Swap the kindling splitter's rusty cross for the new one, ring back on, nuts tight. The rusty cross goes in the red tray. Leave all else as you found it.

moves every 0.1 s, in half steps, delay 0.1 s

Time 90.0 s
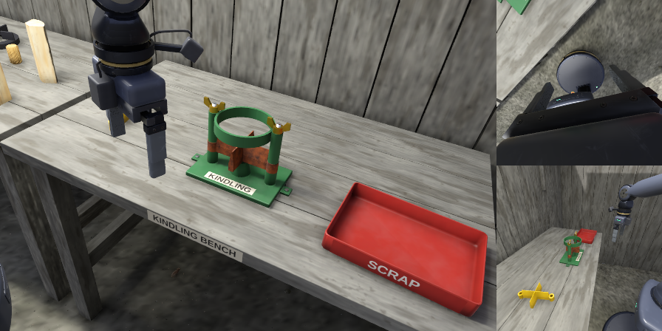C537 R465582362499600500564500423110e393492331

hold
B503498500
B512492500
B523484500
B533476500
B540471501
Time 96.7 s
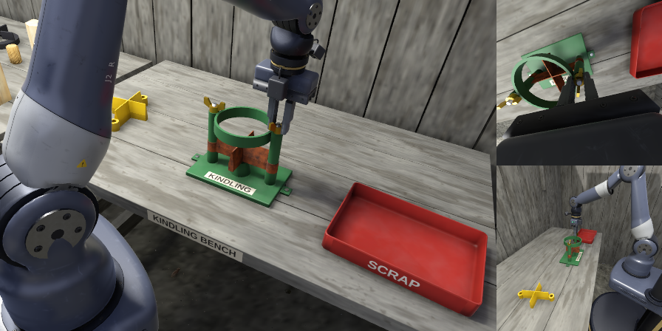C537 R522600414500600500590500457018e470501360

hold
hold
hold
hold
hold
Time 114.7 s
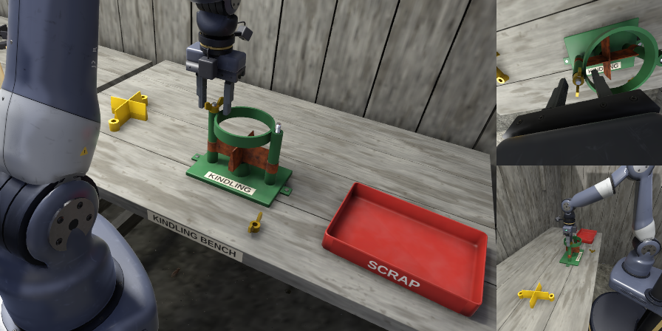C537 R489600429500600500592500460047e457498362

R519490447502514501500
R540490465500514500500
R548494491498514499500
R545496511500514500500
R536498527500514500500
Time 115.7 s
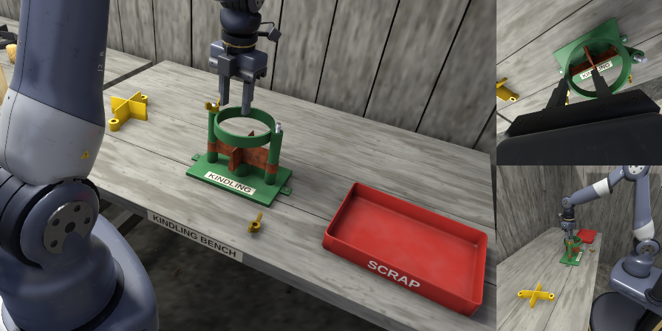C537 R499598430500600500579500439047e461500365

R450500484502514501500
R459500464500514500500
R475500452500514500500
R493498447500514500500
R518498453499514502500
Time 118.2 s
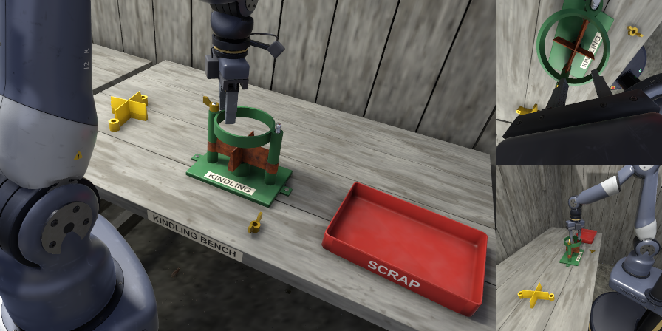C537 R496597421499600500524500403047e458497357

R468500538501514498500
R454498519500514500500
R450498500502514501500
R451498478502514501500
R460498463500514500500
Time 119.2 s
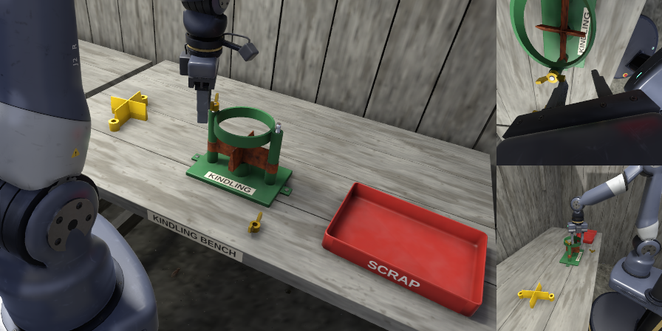C537 R486597418500600500497500400048e452495353

R546498514500514500500
R529498533500514500500
R508500547500514500500
R481500544501514498500
R460498531501514498500
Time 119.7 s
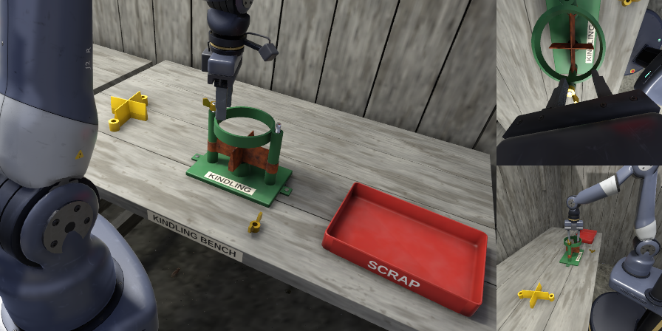C537 R494597425499600500482500402047e457497360

R449498517500514500500
R450500509500512500500
R484504506502506501500
R521508507502502501500
R529508504
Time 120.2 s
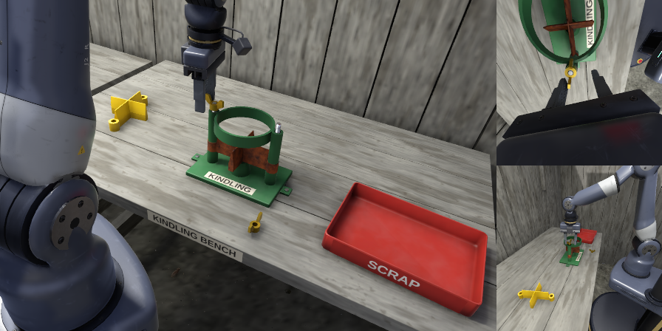C537 R484597429500600500473500404047e455497361

R519506502
R509502500
hold
hold
R501498498500500500460
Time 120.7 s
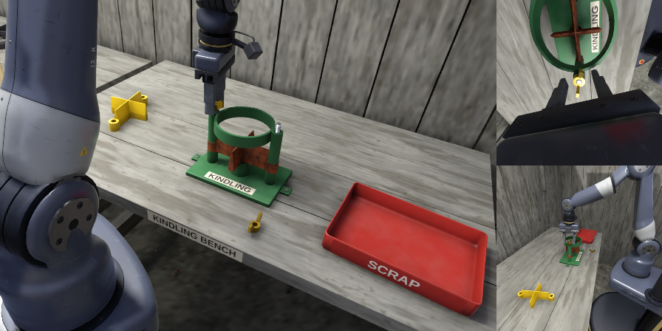C537 R489599430500600500473500404047e457498363

R501498498500500500460
R501500498500500500460
R499500497500500500465
hold
hold
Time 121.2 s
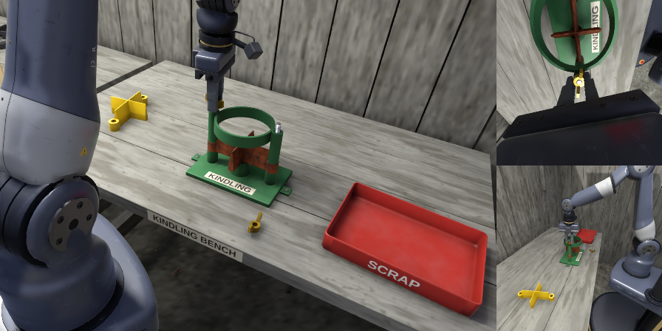C537 R489599430500600500472500404019e457498363

R499498497500492500500
R499498497500454500500
R499498497500414500500
R499498497500396500500
R499498497501400498500
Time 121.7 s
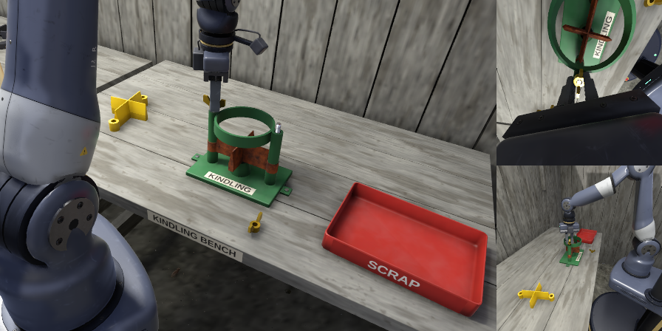C537 R489599430500600500516500401019e457498363

R500494496498438499500
R500490496498478499500
R500492496
hold
hold
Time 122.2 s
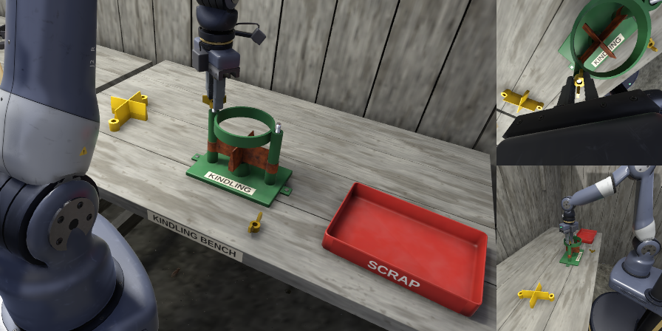C537 R489598430500600500552500415019e456498362

R500476496500500500500
R497456492500498500500
R487456481500490500500
R475472467500482500500
R457504448500470500500
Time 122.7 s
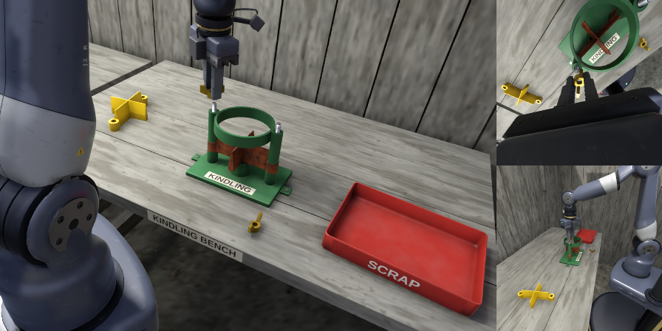C537 R487590428500600500557500418019e454496358

R445536436500458500500
R444560434500448500500
R451574439499446502500
R456584446499444502500
R460592452500444500500
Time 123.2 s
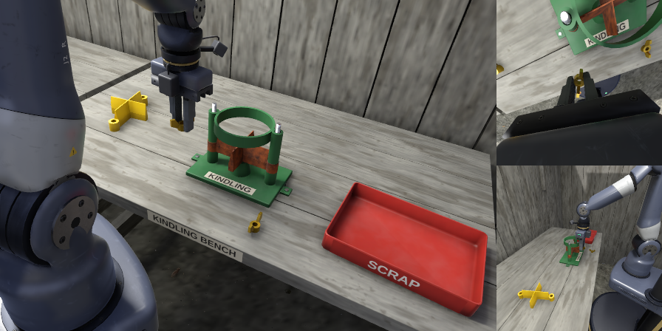C537 R473604411500600500587500450019e449493348

R467596461500448500500
R476600470500454500500
R487590481500466500500
R493578490500478500500
R499552497
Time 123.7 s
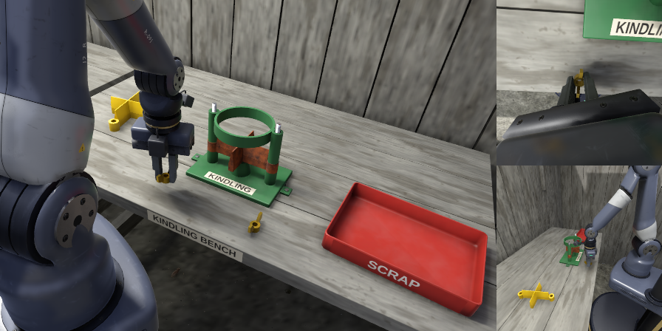C537 R466630403500600500599500490019e452497361

R501532498500498500500
R501512498
R500502500501500498523
hold
hold
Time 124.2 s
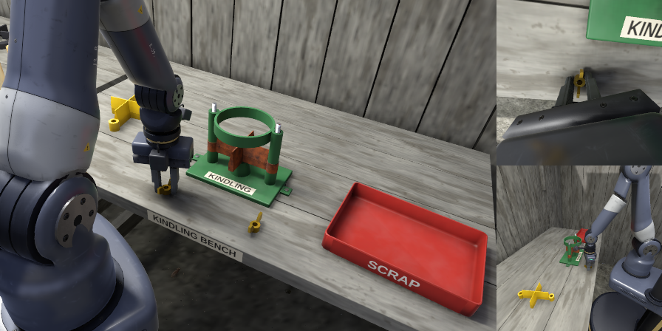C537 R466636403500600500600500492028e455500369

hold
hold
hold
R501480498
R501456498500498500507
R503430499502486501500
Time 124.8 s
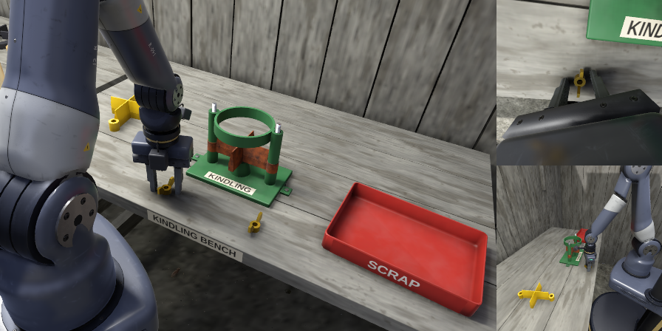C537 R466635403501600500600499492042e454500368

R506410501500472500511
R514398504500460500500
R523400508500452500507
R536404514498448499500
R546410520498444499508
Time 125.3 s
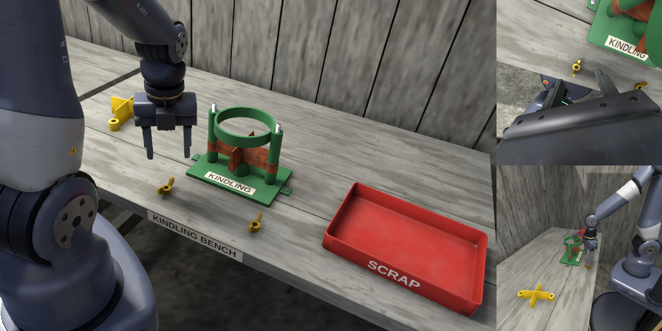C537 R469611404500600501598500521064e447493347

R562422527498440499500
R575436533500440500506
R585456540500442500500
R589474541498446499500
R592494543499450497500
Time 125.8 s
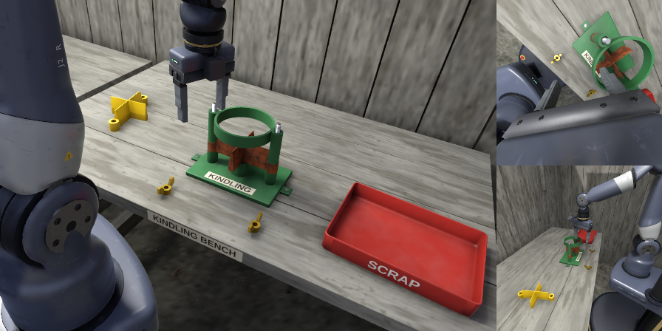C537 R487591413500600501573500569078e450493346

R586512538501458498500
R560524527500470500500
R533526515500482500500
R513516506501492498500
hold
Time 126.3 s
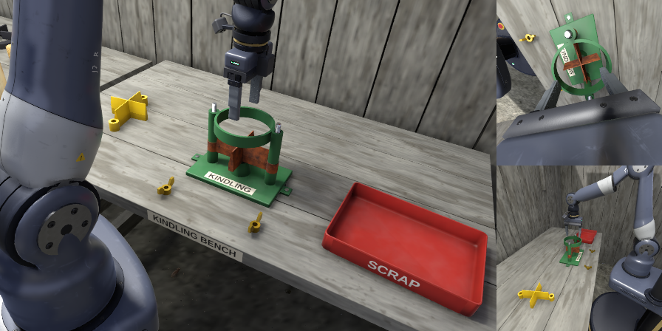C537 R505595421499600500545501589078e461498359

R499500497
hold
hold
R500514500
R497528501500502500500
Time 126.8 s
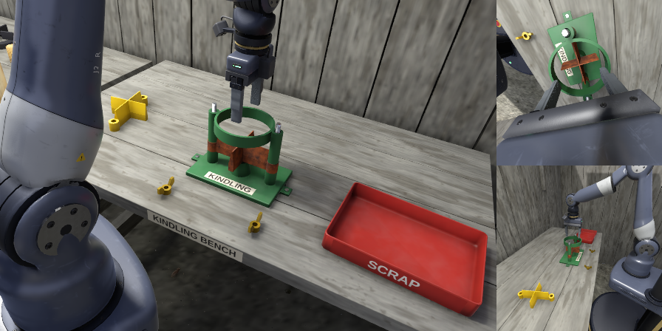C537 R506595422500600500544500590078e462498360

R497536501
R498536499500500500532
R501530498
R501518498
R501508498
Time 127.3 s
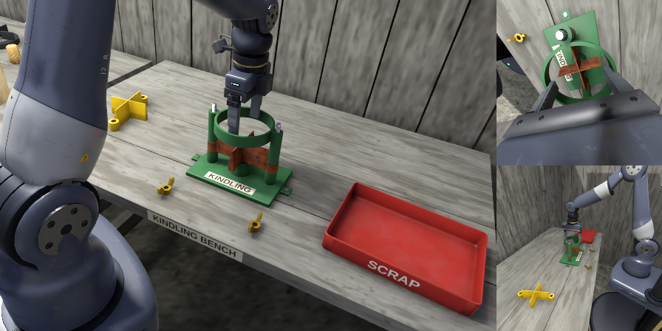C537 R506605422500600500545500589094e464500363

hold
hold
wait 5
R498498495
R497494492
R497488492
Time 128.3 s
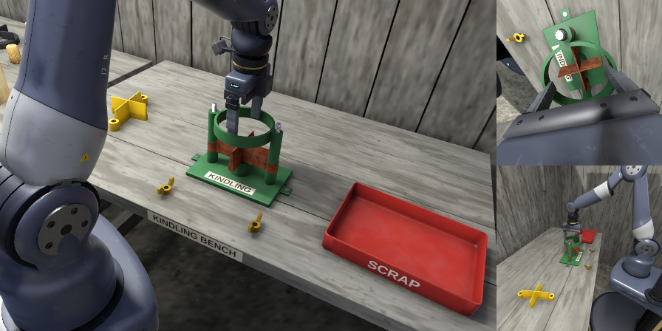C537 R505605422500600500545500589099e464500363

R498482495
R498474495
R498470495
R498470495
R498468495
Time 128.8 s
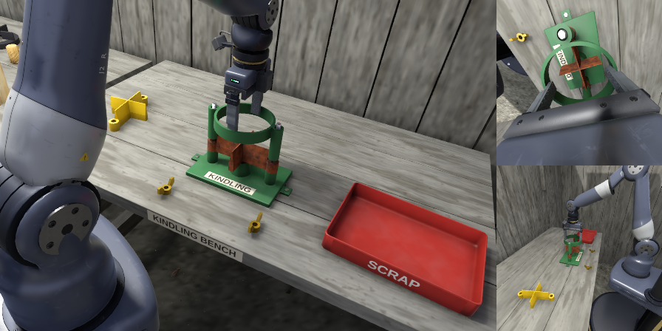C537 R505602422500600500545500589099e463499362

R498464495
R499464497
R501470498
R500478500
hold
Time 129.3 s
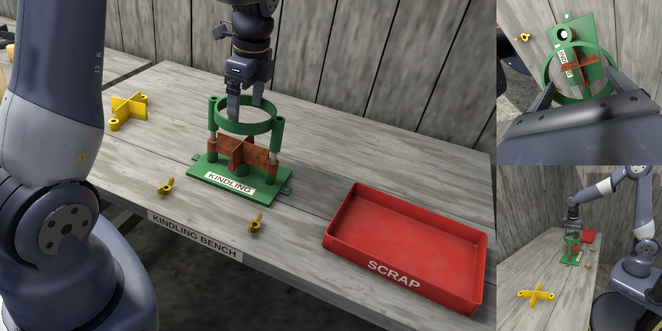C537 R505597422500600500545500589099e462498360

hold
R501494498
hold
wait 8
R499474497
R499448497
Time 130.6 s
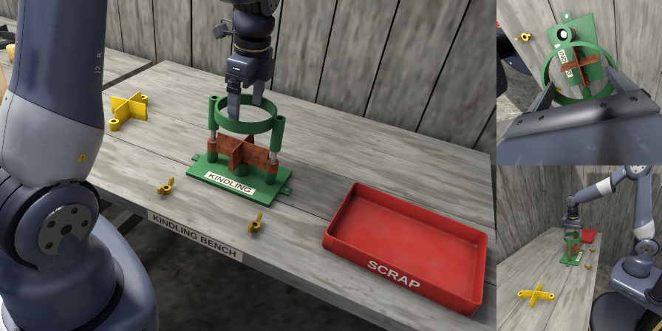C537 R506597422500600500545500589099e462498360

R499426497
R499414497
R499412497
R498420499502502501500
R485446509502506501500
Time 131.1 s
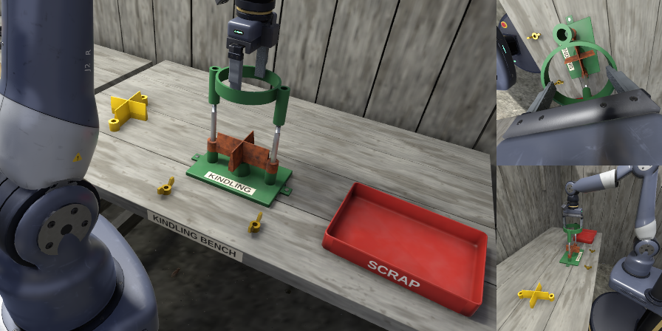C537 R506578422500600500545500589099e458496355

R468472523501512498500
R443494540500520500500
R423506556500528500500
R416512561500536500500
R413516562502540501500
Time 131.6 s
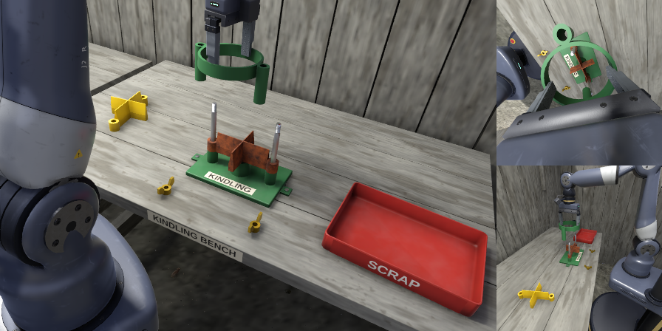C537 R494573431500600500558500581099e455496357

R414522560502542501500
R414524560502546501500
R416524561501548503500
R416526561499548502500
R418528562500548500500
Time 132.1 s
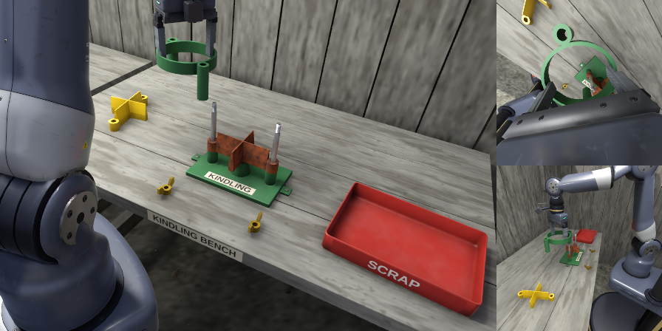C537 R470580448500600500587500550099e451499368

R416530561502548501500
R417530559502546501500
R417534559501546503500
R419536558501544503500
R421540559502542501500
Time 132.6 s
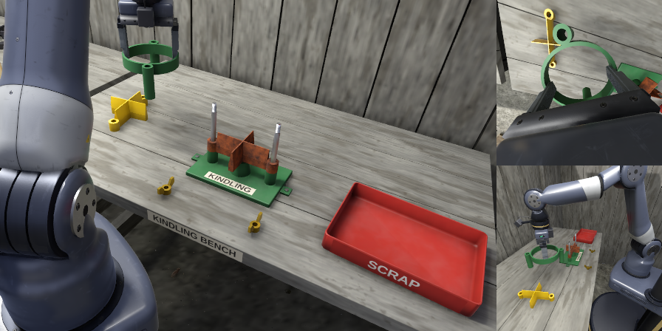C537 R447590466500600500600500506099e444507383

R426542555500536500500
R432546549500530500500
R452542535502522501500
R474534519502514501500
R491514505
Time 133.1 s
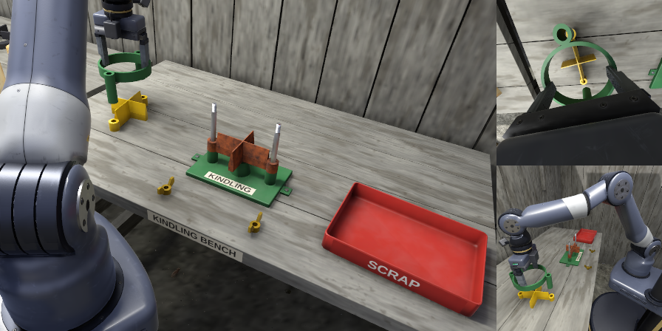C537 R428603480501600500597499474099e436520398

R498500499
hold
hold
hold
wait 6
R499500493501502503500
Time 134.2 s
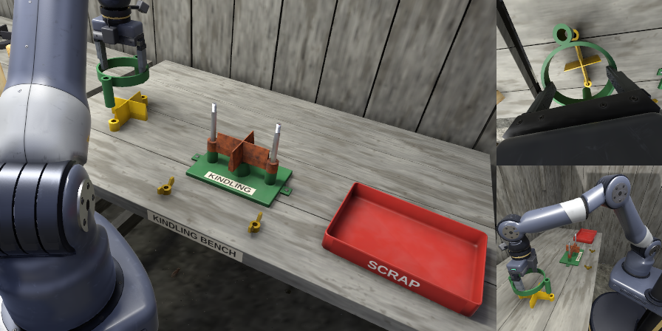C537 R426606481500600500596500472099e435521399

R499510488
R500518489501500503500
R502524496500500504500
R503526497500500504500
R503524497503500503500
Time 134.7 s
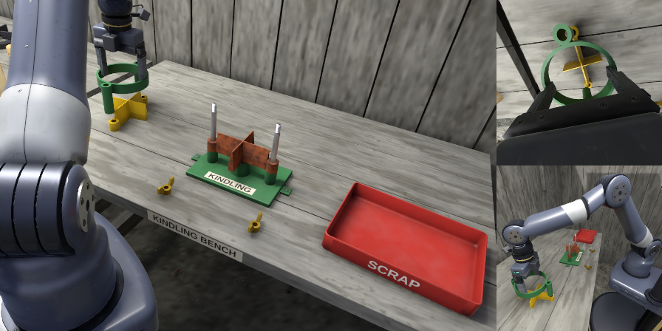C537 R426611479498600501596503471099e436521400

R503516497503500503500
R504510495500500504500
R504504495
R504502495
R502502496500500496500
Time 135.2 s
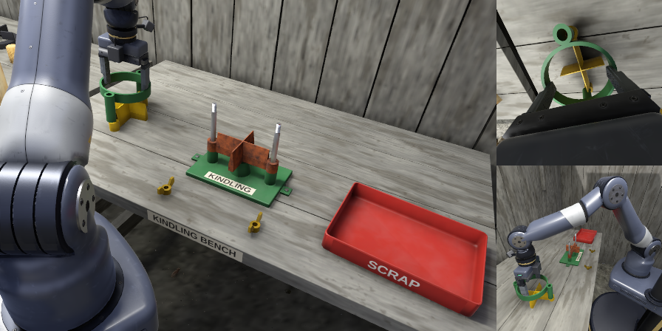C537 R427616479494600501595506471099e437522401

R501500498500500491500
R501500498499500487500
R501500498499500487500
R502500496499498487500
R503500497499498488500
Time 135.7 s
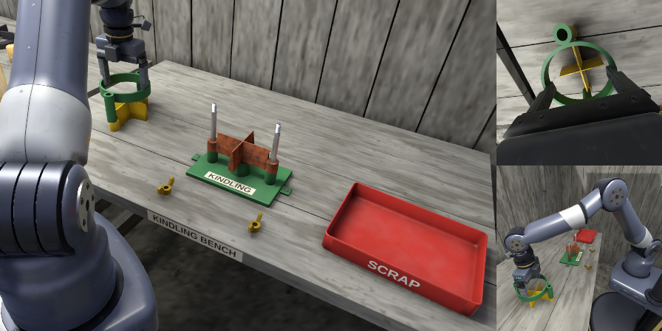C537 R427616479501600499596499470099e435523402

R503502497498500490500
R506502496
R509502495501500503500
R511504496502500510500
R509504495
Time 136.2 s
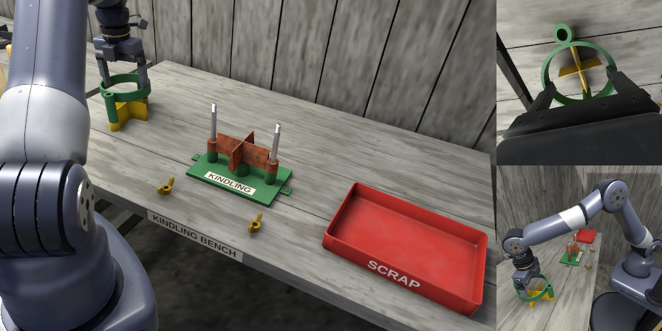C537 R427616479505600499596495471099e434524402

R503502497500500500500
hold
R503502497
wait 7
R502500496500500500500
R500498496501500503490
R500498496501500503490
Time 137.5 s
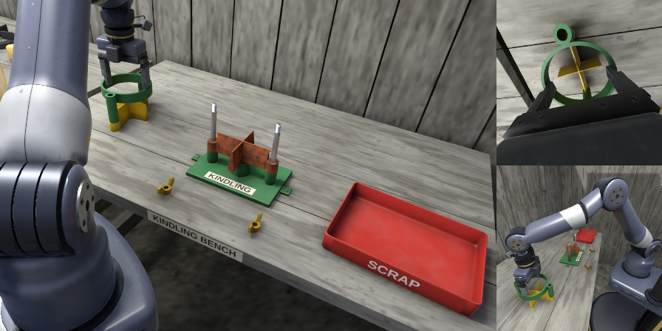C537 R428616479501600500596499471099e436523401

R499498497500500500490
R499498497500500500480
hold
R501498498
hold
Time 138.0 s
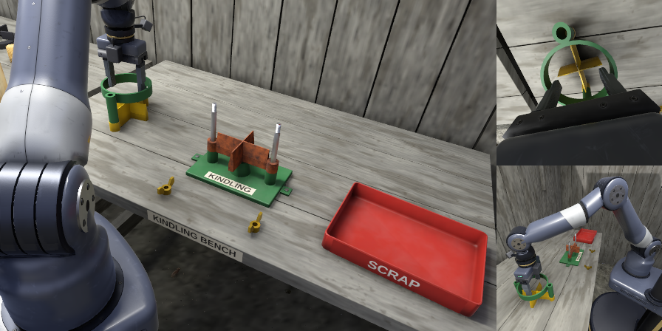C537 R428616478500600500596500471070e436522401

hold
R501496498
R501478498
R505456493500498500500
R522436479500494500500
R544426465500490500496
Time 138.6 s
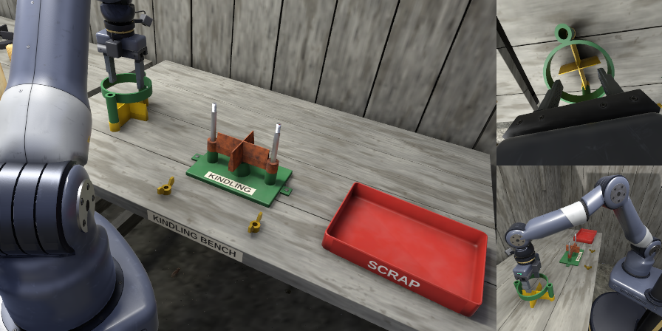C537 R429612478500600500596500472069e436521399

R563430451500486500500
R573440445500484500495
R579450441500484500500
R582456438501482498500
R584462434499482497500
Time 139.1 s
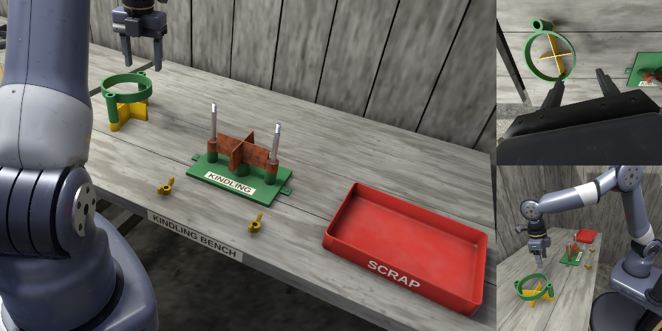C537 R445594466499600501599501484063e444508385

R586466435498482499496
R587472436498480499500
R586478435500480500500
R586484433500480500500
R588488434499480497497
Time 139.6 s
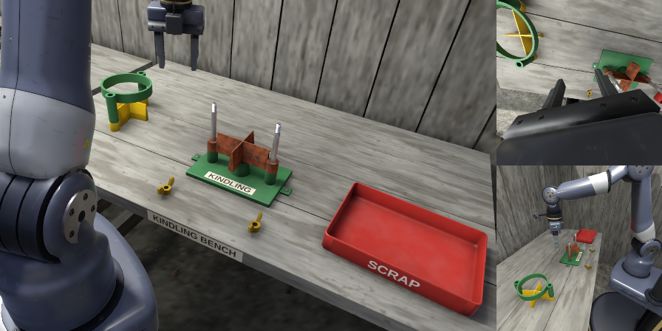C537 R469586448499600501600501503059e451500369

R589496432499482497500
R589504432500482500500
R586518435500482500500
R582534438499484497500
R568556449499486497500
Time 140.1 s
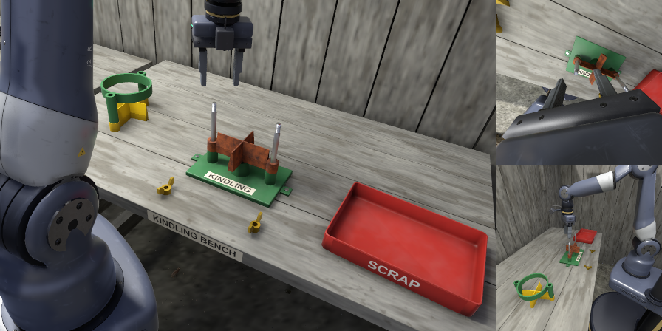C537 R493586431499600501598501521056e457497360

R552570462498486499500
R532564477500490500500
R513548490501494498500
R502524496
hold
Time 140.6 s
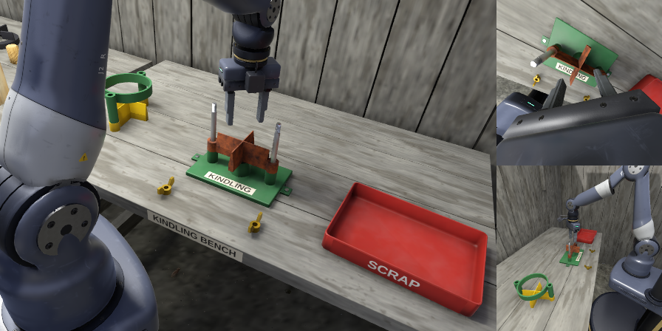C537 R506602422500600500595500531056e463499362

hold
hold
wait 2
R501516498500500500488
R500536500500500500483
R502552501
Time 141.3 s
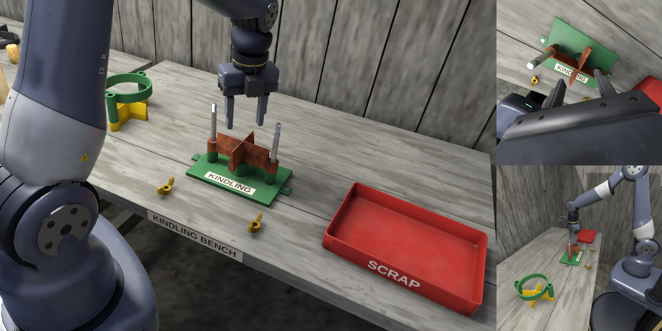C537 R506606422500600500595500531049e465500364

R500558500
R501556498
R499550497
R501536498
R501522498
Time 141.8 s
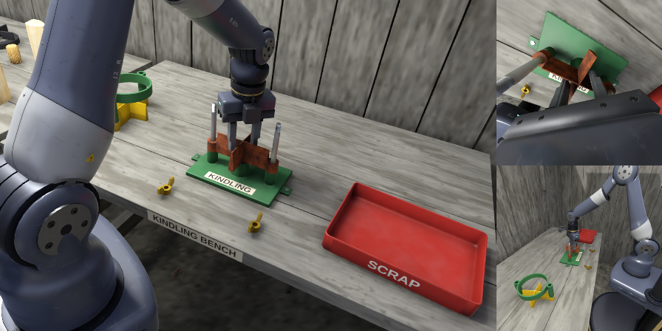C537 R506621422500600500595500531039e469505371

R500510500
hold
hold
R501498498500500500460
hold
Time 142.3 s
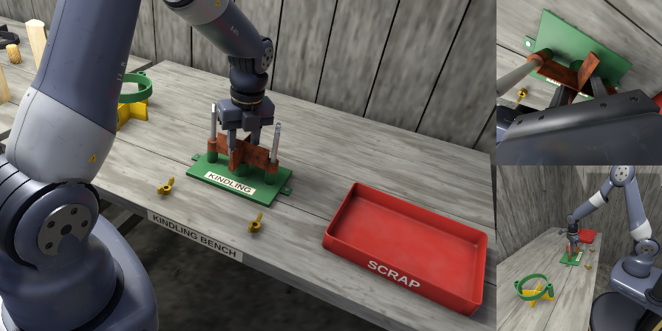C537 R506623422500600500595500531039e470505372

hold
hold
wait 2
R500478500
R500454500
R499426497
